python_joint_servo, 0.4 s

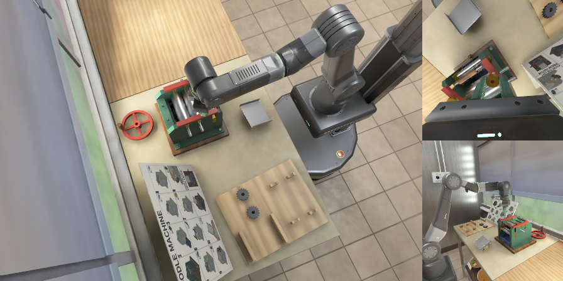R joints -2 34 57 0 89 -147, 621 -46 230, 1 0 -100, 51 86 0, 28. Torso joints 291. Base. Camera 729 362 1144, -9 -30 -95, -93 37 -3
arm.servo_j([-0.035, 0.586, 0.995, -0.003, 1.553, -2.572])
arm.gripper.move(0.028)
torso.move(0.291)
base.move(0.000, 0.000, 0.000)

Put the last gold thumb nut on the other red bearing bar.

arm.servo_j([-0.039, 0.586, 1.003, -0.005, 1.543, -2.567])
arm.gripper.move(0.000)
